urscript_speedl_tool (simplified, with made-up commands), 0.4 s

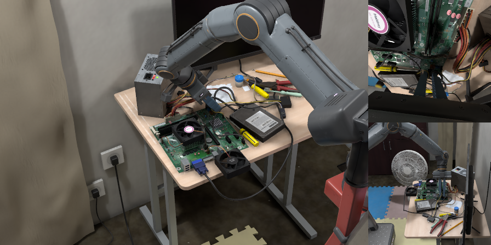R 51 1278 1501, 49 84 25, -45 0 89, 15. Camera 1312, -3 67 74, 100 4 0

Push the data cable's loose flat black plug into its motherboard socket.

speedl(in_tool([0.013, -0.001, 0.018, 0.00, -0.01, 0.00]), a=5)
rq_move(255)
